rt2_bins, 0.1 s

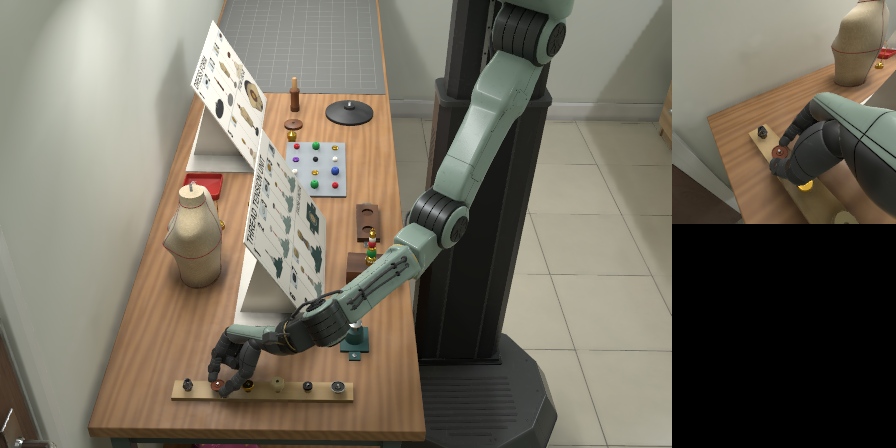R 496 -607 28, 36 -53 -77, -83 -56 0, 12, tips 21 34 148, 21 77 150, 8 53 78, -13 51 69. Base. Camera 1485 -431 1163, -79 3 -61, 3 100 2

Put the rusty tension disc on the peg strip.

0 128 128 128 128 128 128 255 127 125 129 127 130 129 128 128 128 128 128 128 128 128 128
